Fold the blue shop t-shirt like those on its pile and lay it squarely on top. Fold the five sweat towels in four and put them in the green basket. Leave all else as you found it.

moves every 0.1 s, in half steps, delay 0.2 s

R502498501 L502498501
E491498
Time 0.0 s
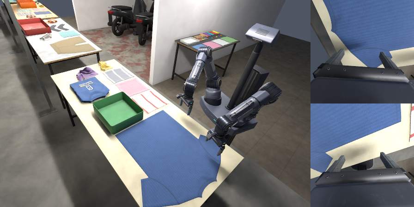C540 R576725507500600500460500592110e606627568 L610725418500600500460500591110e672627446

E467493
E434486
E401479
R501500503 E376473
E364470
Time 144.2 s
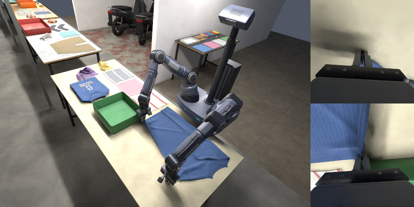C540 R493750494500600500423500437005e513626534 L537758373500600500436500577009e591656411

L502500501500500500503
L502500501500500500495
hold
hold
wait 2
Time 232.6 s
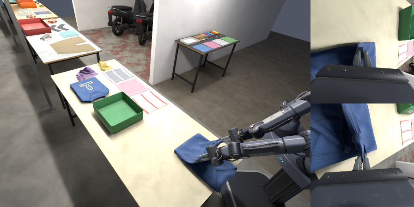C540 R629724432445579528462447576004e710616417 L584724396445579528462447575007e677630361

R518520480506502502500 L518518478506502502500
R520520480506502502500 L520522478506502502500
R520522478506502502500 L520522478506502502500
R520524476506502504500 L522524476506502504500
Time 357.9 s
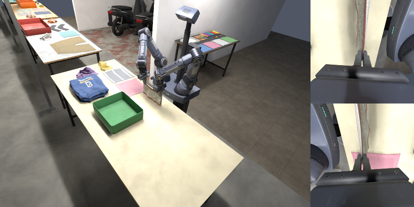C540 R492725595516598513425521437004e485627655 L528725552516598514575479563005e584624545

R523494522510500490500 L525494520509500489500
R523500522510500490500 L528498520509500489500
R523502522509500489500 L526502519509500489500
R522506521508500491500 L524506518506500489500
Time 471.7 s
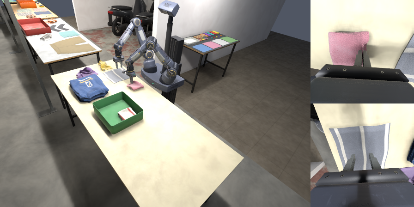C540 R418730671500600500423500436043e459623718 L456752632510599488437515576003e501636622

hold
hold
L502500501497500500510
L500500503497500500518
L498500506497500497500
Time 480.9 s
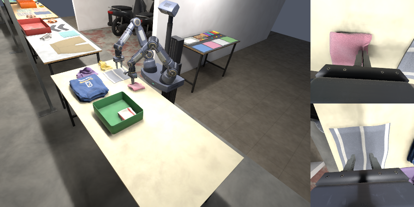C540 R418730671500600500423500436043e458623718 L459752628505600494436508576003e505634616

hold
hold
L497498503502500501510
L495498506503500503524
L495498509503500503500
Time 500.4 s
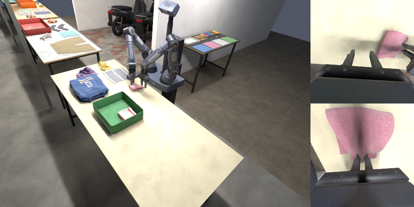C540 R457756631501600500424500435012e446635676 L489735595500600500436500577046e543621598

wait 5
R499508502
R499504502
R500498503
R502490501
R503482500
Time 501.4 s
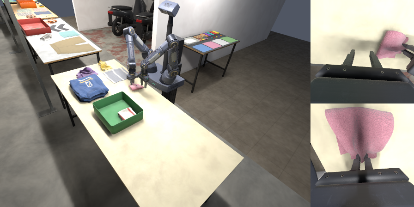C540 R457756631500600500423500436012e446635676 L488735595500600500436500577046e543621598

R503476500
R503474500
R504476501
R503478500
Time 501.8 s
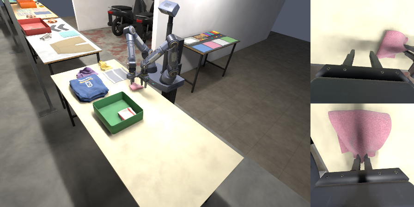C540 R457753631500600500423500436010e447633679 L488735595500600500436500577046e544621598

R504480498
R503484500
R502490501
hold
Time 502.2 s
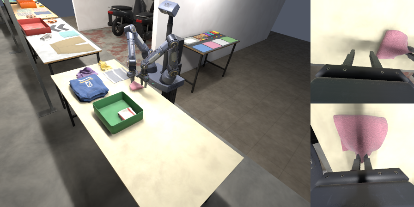C540 R458748631500600500423500436010e448631682 L488735595500600500436500577046e544620598

hold
hold
hold
R504492498 L504500498500502500500
R507484495500504500500 L507498495500504500500
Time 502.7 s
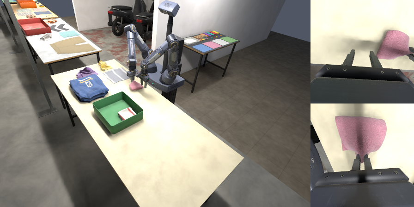C540 R458747631500600500423500436010e449630683 L488735595500600500436500577046e544621598

R512470489500508500500 L510498490500510500500
R515460484498510499500 L514496486500514500500
R518448484500514500500 L517496483500516500500
R518442484500516500500 L516496480499518502500
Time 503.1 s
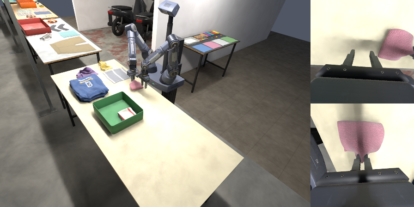C540 R459742629500600500421500439010e450629684 L490735594500600500440500580046e545620597

R518436484500516500500 L516496480499520502500
R516438487500518500500 L518496481500520500503
R513444490500524500500 L517496483500520500500
R512450495500530500500 L515496481500522500500
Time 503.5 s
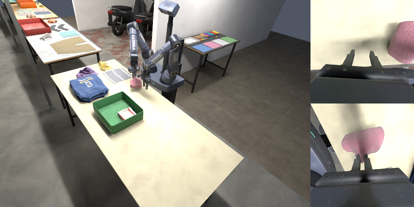C540 R463730625500600500414500448010e454626688 L493734589500600500451500587046e549620596

R513454497500534500500 L514496483500520500500
R513450497500536500500 L514496483500520500500
R513452500500534500500 L514496486500520500500
R513452500500534500500 L513496487500520500504
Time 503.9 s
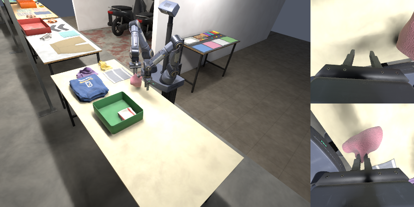C540 R465719624500600500405500469010e459623692 L496733585500600500465500594046e552620595

R513454503500534500500 L513494487498520499500
R512454505500534500500 L511494486498520499500
R512458507500534500500 L509496489500518500500
R511460506500536500500 L508496491500520500500
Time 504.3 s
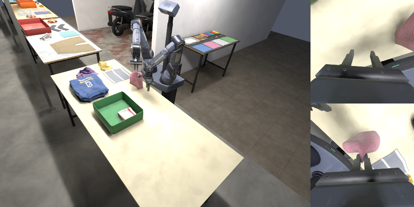C540 R468709624500600500400500493009e463620696 L499732582500600500480500598050e555620594

R509466508500534500500 L508496491500520500500
R508470509500534500500 L506496489500520500503
R508472509500534500500 L506496489500520500500
R510474510500534500500 L506496492499520502500
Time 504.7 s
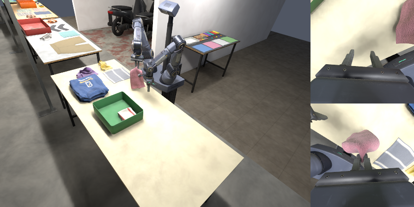C540 R470701625500600500402500518009e466619699 L501732579500600500494500600050e557621594

R508476512500534500500 L506496492499520502500
R510476513500534500500 L505494491500520500500
R507476514500534500500 L503494490500518500500
R509476515498534499495 L504496493500520500500
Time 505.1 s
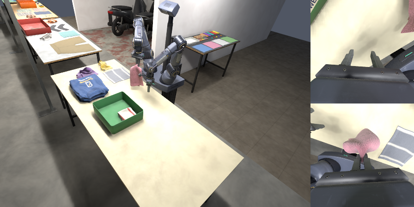C540 R472696627500600500409500542009e468618703 L502731577500600500510500600053e558621594

R510476516498534499500 L504496493500520500500
R507478516500534500500 L504496493500518500503
R506480515502530501500 L502496494500518500500
R507484514500526500500 L501496496498516499500
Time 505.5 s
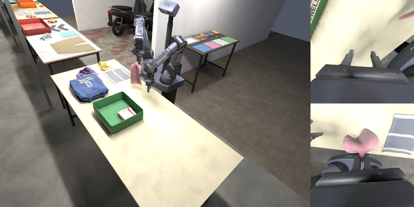C540 R473692630500600500421500561008e470618707 L502730575500600500522500598053e559621593

R507488511500520500500 L501496498498510499500
R504492508500514500500 L500498500500506500500
R502496504 L500498500
L502498501500502500500
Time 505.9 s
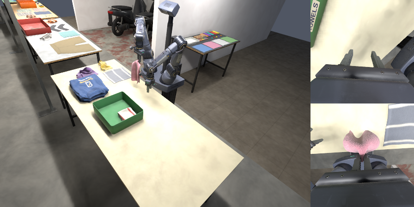C540 R474688632500600500434500575008e471618709 L502730574500600500533500594056e559621593

L502498501
hold
hold
hold
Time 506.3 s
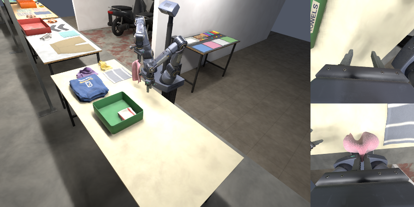C540 R474688633500600500436500577008e471618710 L502730574500600500534500594056e559621593

hold
hold
hold
hold
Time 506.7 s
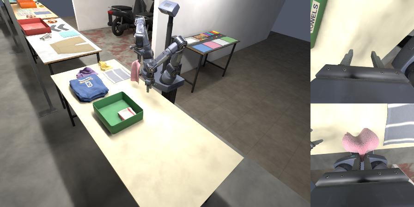C540 R474688633500600500436500577008e471618710 L502730574500600500534500594056e559621593

hold
hold
hold
hold
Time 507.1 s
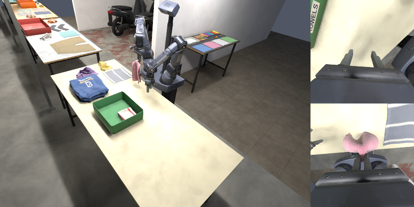C540 R474688633500600500436500577008e471618710 L502730574500600500534500594056e559621593

hold
hold
hold
hold
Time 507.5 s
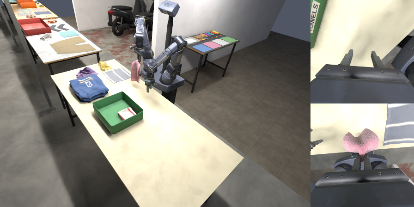C540 R474688633500600500436500577008e471618710 L502730574500600500534500594056e559621593

hold
hold
hold
hold
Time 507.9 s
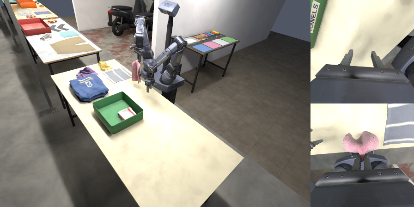C540 R474688633500600500436500577008e471618710 L502730574500600500534500594056e559621593

hold
hold
hold
hold
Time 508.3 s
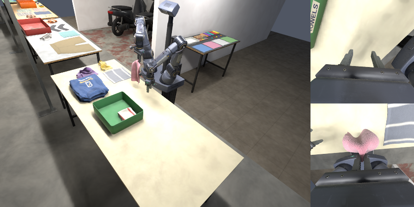C540 R474688633500600500436500577008e471618710 L502730574500600500534500594056e559621593

hold
hold
hold
hold
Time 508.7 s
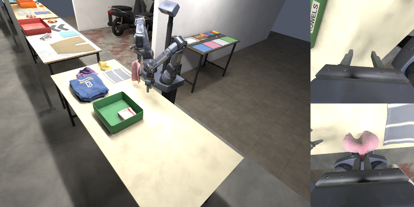C540 R474688633500600500436500577008e471618710 L502730574500600500534500594056e559621593

hold
hold
hold
hold
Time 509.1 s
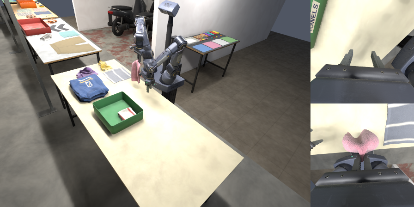C540 R474688633500600500436500577008e471618710 L502730574500600500534500594056e559621593

hold
R506500508501502498500
R513500513504502495500
R525504520508500491500
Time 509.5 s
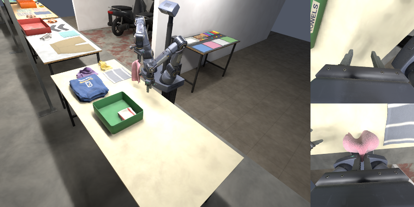C540 R474688633500600500436500577008e471618710 L502730574500600500534500594056e559621593

R534510528511500486500
R540516533515500481500
R539524532519502477500
R525536523519502477500
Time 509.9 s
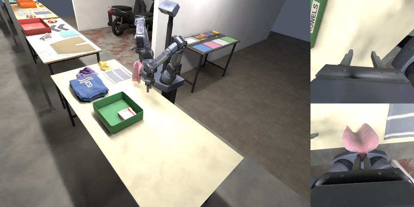C540 R480690637508599507436500577008e471618710 L502730574500600500534500594056e559621593

R511548512516500480500
R500548500511500483500
R491544492511502486500
R476530483508500491500
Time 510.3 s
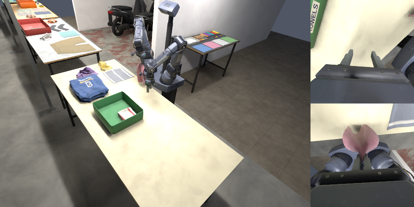C540 R484698641523595520436500577008e469618705 L502730574500600500534500594056e559621593

R463518472505500494500
R457514467504500495500
R460516467503500497500
R461520468503500497500
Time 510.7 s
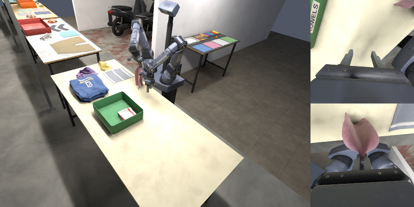C540 R478704636530592525436500577008e464620695 L502730574500600500534500594056e559621593

R463524470503502497500
R462528471503502497500
R463530472
R468532473501500498500
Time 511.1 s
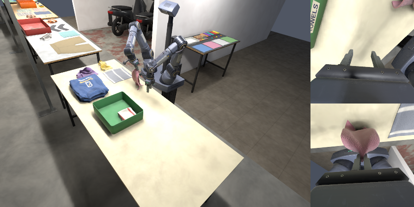C540 R469709629532591527436500577008e459624685 L502730574500600500534500594056e559621593

R468534473501500498500
R466536475501500498500
R468538476501500498500
R469540475500500497500
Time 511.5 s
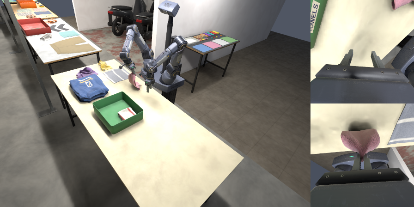C540 R462716622534590529436500577008e455629676 L502730574500600500534500594056e559621593

R471540476500500497500
R472534480501502498500
R477530484
R485522487501500498500
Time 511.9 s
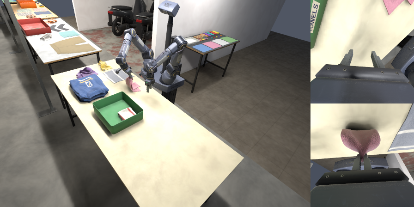C540 R455725617535589529436500577008e450635668 L502730574500600500534500594056e559621593

R492514494
R497506497
hold
hold
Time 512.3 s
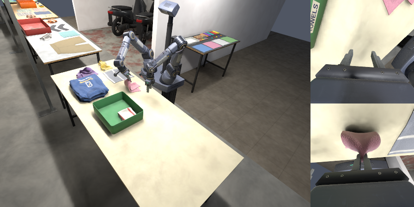C540 R452729614536588530436500577008e448640664 L502730574500600500534500594056e559621593

hold
R499502502
R496506499
R491512495
R488516490
R485522487501500498500
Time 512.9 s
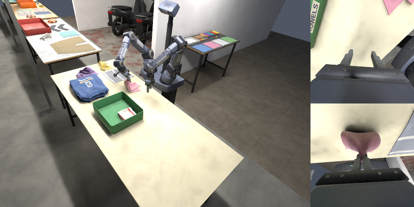C540 R452730614536588530436500577008e447641663 L502730574500600500534500594056e559621593

R483526486
R480526486
R480524486
R480524484501500498500
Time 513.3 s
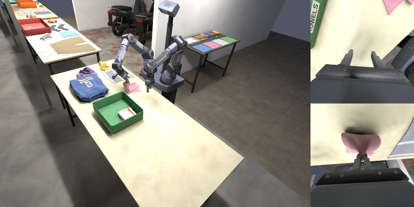C540 R449734611537588531436500577008e445646659 L502730574500600500534500594056e559621593

R480524484
R479522485
R479522485500502500500
R477520484
